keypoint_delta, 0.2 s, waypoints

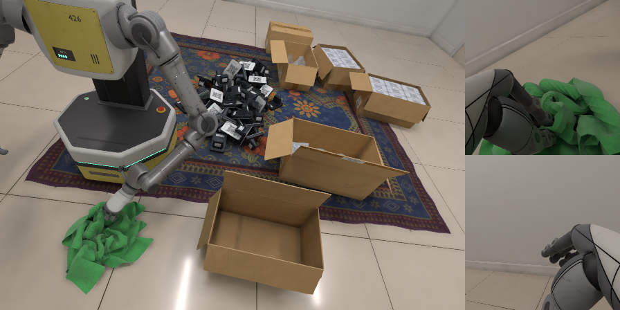R -584 539 368, 69 65 -32, -10 -35 -93, 104, tips 9 -10 133, 25 112 135, 7 113 135, -11 113 131. L -395 969 437, -32 95 -7, 40 20 89, 0, tips 17 -41 135, 26 -55 136, 6 -54 136, -11 -52 132. Camera 1071, 10 75 65, 99 -14 0

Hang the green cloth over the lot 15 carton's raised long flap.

R500500500 L506451492499499496500498496t505464483i494520490m500512493r500500500
